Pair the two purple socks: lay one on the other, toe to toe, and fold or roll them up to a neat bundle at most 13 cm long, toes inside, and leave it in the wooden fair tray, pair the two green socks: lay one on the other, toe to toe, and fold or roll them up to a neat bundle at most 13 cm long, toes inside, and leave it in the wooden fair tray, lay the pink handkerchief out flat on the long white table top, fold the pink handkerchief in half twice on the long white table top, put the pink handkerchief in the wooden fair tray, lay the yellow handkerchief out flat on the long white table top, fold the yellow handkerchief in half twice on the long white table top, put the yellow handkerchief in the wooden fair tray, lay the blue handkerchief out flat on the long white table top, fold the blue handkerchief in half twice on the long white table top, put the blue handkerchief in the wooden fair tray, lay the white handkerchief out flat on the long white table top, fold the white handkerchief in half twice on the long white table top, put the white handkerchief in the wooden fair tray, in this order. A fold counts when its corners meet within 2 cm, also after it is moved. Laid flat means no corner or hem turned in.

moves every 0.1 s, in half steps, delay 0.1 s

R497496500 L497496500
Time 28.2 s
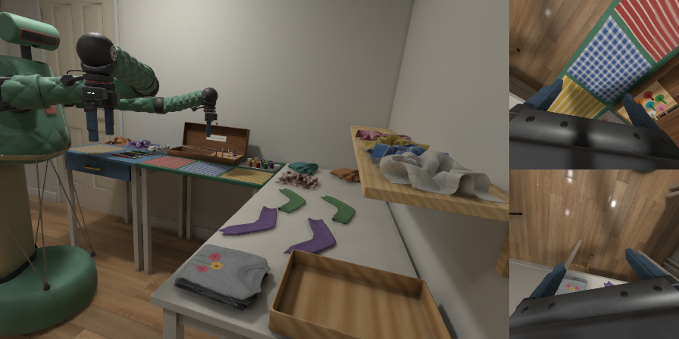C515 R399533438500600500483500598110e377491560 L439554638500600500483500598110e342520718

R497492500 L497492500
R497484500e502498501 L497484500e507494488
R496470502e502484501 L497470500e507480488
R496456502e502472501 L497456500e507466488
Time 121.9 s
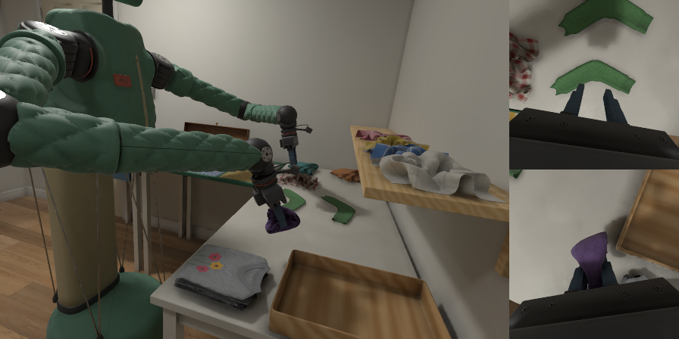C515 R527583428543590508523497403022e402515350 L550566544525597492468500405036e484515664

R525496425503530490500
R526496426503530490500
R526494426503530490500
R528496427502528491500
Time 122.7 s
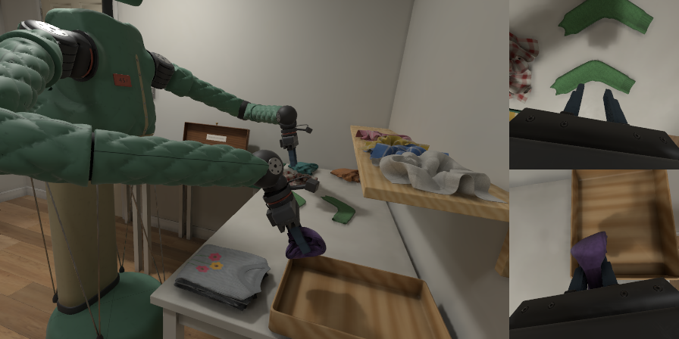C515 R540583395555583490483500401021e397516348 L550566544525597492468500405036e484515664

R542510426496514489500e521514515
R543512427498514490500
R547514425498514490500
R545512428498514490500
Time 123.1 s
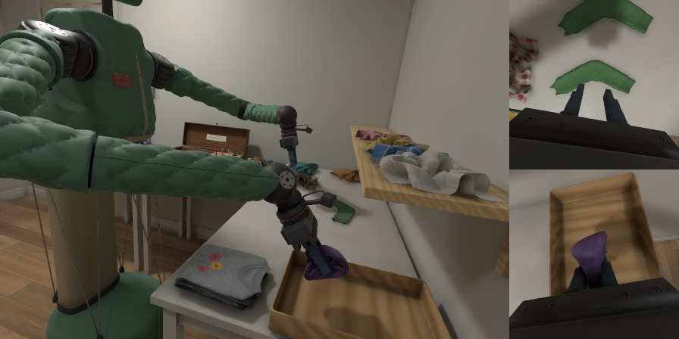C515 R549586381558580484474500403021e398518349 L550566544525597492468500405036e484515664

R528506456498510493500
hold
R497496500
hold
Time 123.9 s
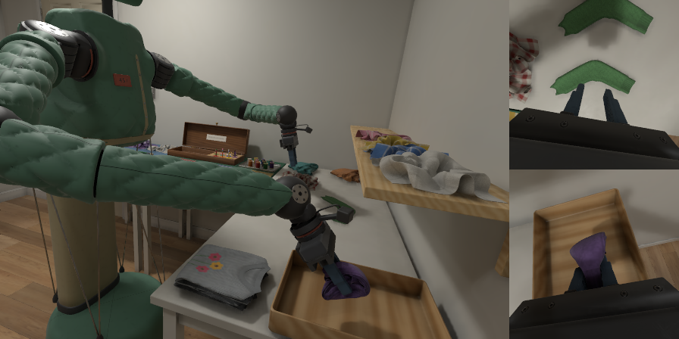C515 R555588371561577479468500405021e401520351 L550566544525597492468500405036e484515664

hold
hold
R518506487502500501500
R538514472502500504500
R546518468503500505500
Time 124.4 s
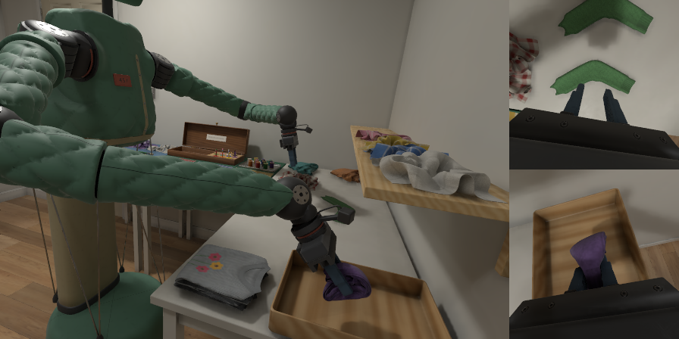C515 R557588370560577479468500405021e402520352 L550566544525597492468500405036e484515664

R544520468502500507500e561502536
R544520468502500507500e565502540
R545518470502500507500e566504546
R545520472504500508500
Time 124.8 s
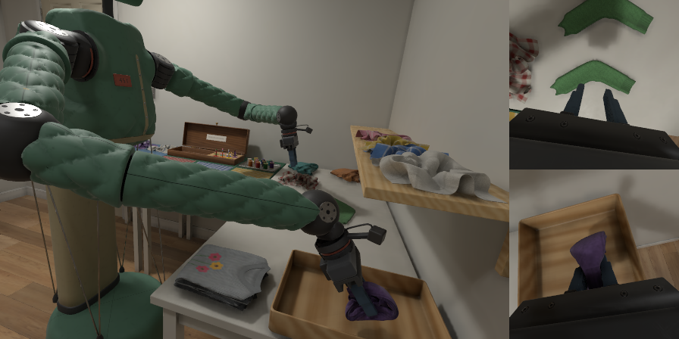C515 R567593363557580481468500405021e412520357 L550566544525597492468500405036e484515664

R547522474504500514500
R542524477505500517500
R532520482505500517500
R516516490504500514500
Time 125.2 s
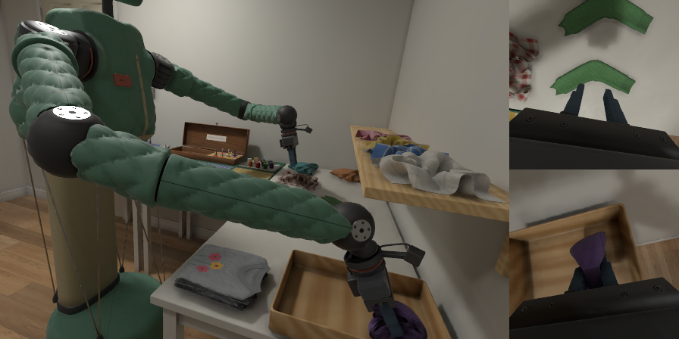C515 R578600357548587485468500405021e429521370 L550566544525597492468500405036e484515664

R503510497
R497506497502502504500
R496504499
R499500502500500503500
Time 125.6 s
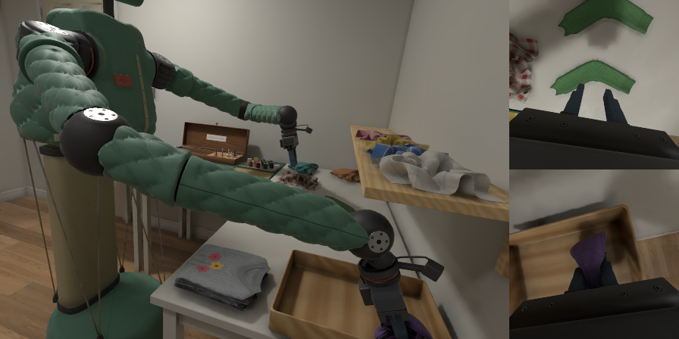C515 R579602356543589486468501405021e432521372 L550566544525597492468500405036e484515664

R497500500
hold
hold
hold
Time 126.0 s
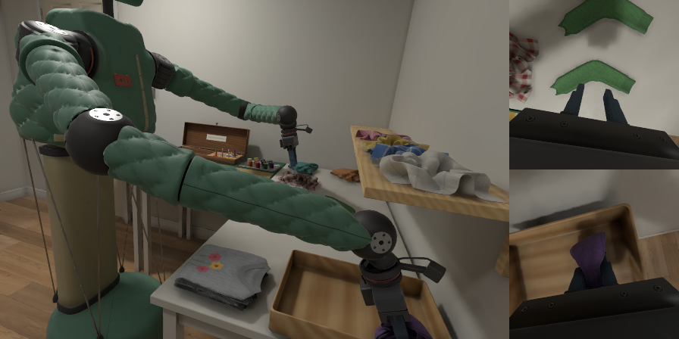C515 R580603357542590486468500405021e433521373 L550566544525597492468500405036e484515664

hold
R494496498
hold
hold
R497496500
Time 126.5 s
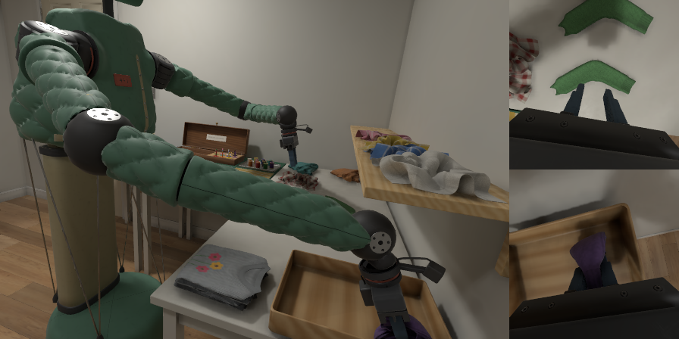C515 R579603356542590486468500405021e433521373 L550566544525597492468500405036e484515664

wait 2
R497498500
R496504499
R496508499
R497508500
R494496501
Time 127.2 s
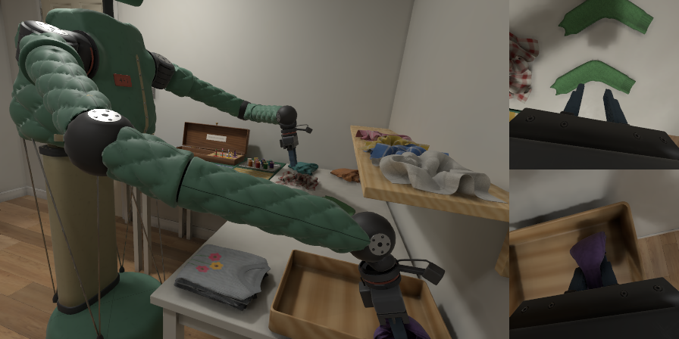C515 R579604356542590486468500405021e433521373 L550566544525597492468500405036e484515664

R496496499
hold
hold
hold
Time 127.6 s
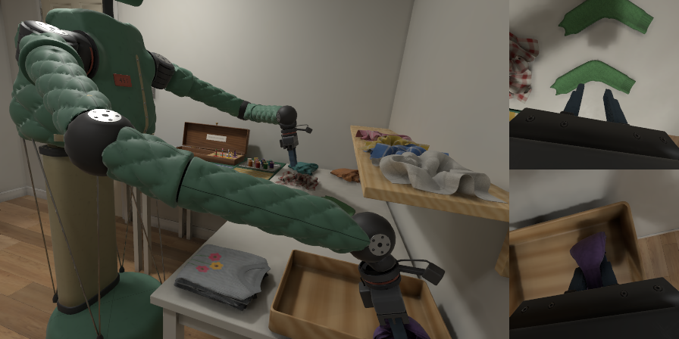C515 R579604356542590486468500405021e433521373 L550566544525597492468500405036e484515664

hold
R497496500
R497494500500500500509
hold
hold
